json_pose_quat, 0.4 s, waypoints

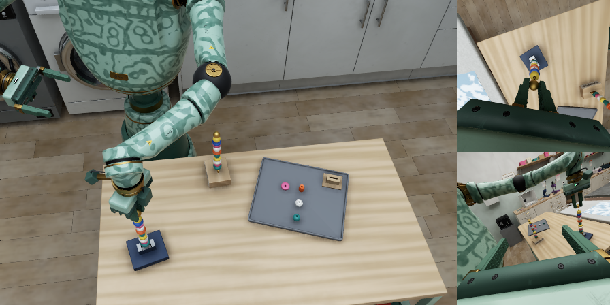R 345 -83 317, 2 100 -7, 99 -3 -14, 110. L 588 224 230, 1 -2 -100, -99 15 -1, 19. Base. Camera 1075 565 1204, -59 -14 -80, -23 97 0
{"right": {"position": [0.345, -0.083, 0.317], "rotation": [0.509, -0.558, -0.474, -0.453], "gripper": 0.110}, "left": {"position": [0.588, 0.224, 0.230], "rotation": [0.003, 0.651, -0.759, 0.008], "gripper": 0.019}, "base": [0.000, 0.000, 0.000]}

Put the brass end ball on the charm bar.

{"right": {"position": [0.344, -0.083, 0.317]}, "left": {"position": [0.587, 0.220, 0.219], "gripper": 0.014}}
